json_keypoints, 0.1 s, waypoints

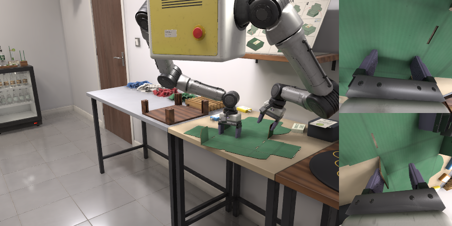R 425 -126 70, 1 35 -94, 3 94 35, 60. L 348 30 16, -5 0 -100, 3 100 0, 80. Base. Camera -901 -558 540, 76 58 -29, 60 -80 -4
{"right": {"points": [423.6, -168.6, 182.4, 423.7, -163.9, 55.9, 425.8, -88.8, 84.2]}, "left": {"points": [354.1, 29.5, 135.4, 349.5, 79.7, 15.6, 346.4, -20.2, 15.6]}, "base": [0.0, 0.0, 0.000]}

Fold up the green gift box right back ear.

{"right": {"points": [424.1, -115.1, 154.2, 424.4, -121.8, 27.9, 426.5, -44.7, 49.1]}, "left": {"points": [353.2, 29.7, 124.7, 346.7, 79.8, 4.9, 343.2, -20.1, 5.0]}, "base": [-0.3, 0.1, -0.001]}
